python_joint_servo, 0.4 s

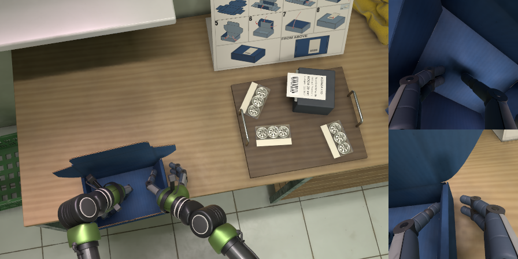R joints -32 -5 83 52 -23 61, 533 46 39, 79 9 -61, 6 -100 -7, 36, tips 0 -32 145, 12 21 147, -12 21 147. L joints 7 -4 94 38 -75 109, 471 200 20, 1 0 -100, 51 -86 1, 29, tips 0 24 145, 12 -23 147, -12 -23 147. Torso joints 691. Base. Camera 280 0 1354, 27 -4 -96, -17 -98 0
right.servo_j([-0.556, -0.085, 1.451, 0.909, -0.402, 1.067])
right.gripper.move(0.036)
right.move_thumb(0.000, -0.032, 0.145)
right.move_index(0.012, 0.021, 0.147)
right.move_middle(-0.012, 0.021, 0.147)
left.servo_j([0.114, -0.064, 1.645, 0.656, -1.306, 1.909])
left.gripper.move(0.029)
left.move_thumb(0.000, 0.024, 0.145)
left.move_index(0.012, -0.023, 0.147)
left.move_middle(-0.012, -0.023, 0.147)
torso.move(0.691)
base.move(0.000, 0.000, 0.000)

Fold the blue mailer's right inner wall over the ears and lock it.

right.servo_j([-0.555, -0.083, 1.449, 0.903, -0.404, 1.072])
right.gripper.move(0.028)
right.move_thumb(0.000, -0.031, 0.145)
right.move_index(0.012, 0.013, 0.147)
right.move_middle(-0.012, 0.013, 0.147)
left.servo_j([0.123, -0.066, 1.621, 0.672, -1.292, 1.881])
left.gripper.move(0.036)
left.move_thumb(0.000, 0.025, 0.145)
left.move_index(0.012, -0.025, 0.148)
left.move_middle(-0.012, -0.031, 0.149)
